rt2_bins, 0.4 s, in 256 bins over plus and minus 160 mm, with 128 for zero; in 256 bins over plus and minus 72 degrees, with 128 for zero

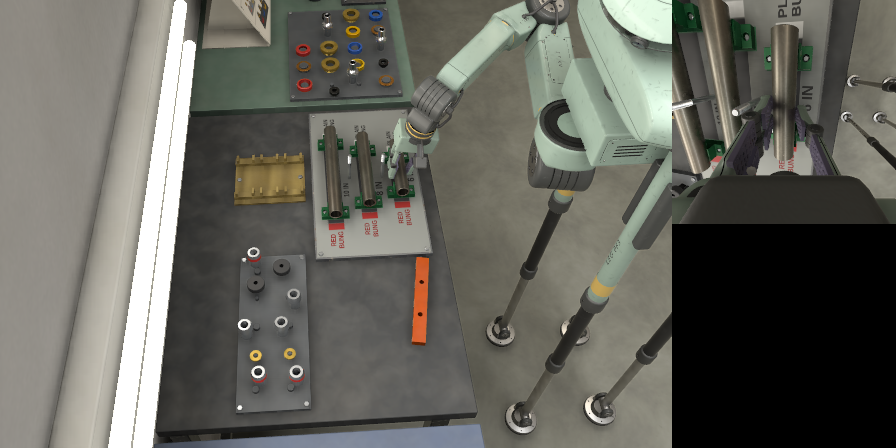R 512 -149 47, 17 -15 -97, -98 0 -17, 29. Base. Camera 717 838 1165, -3 -60 -80, -100 6 -1

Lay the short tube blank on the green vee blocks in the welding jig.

0 128 128 130 129 128 128 162 128 128 128
